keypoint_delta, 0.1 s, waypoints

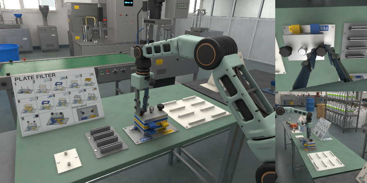R 30 444 842, 0 100 0, -73 0 -68, 35. Base. Camera 577, 1 39 92, 100 -2 0

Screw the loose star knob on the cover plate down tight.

R500500499508500472492500524 B500500500
